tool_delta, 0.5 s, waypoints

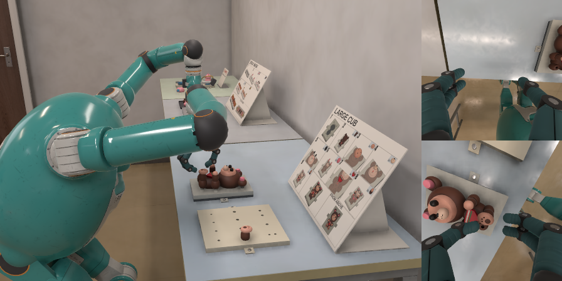R -44 506 1207, 0 100 1, -85 1 -53, 36, tips 0 -28 130, 12 25 131, -12 25 131. L -66 402 1488, 0 100 0, 14 0 -99, 94, tips 0 56 146, 12 -55 147, -12 -55 147. Base. Camera 596, -1 32 95, 100 2 0

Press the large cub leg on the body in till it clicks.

R502516515500500500501t500501500i500502500m500502500 L500500500500500500501t500501500i500500500m500500500 B500500500
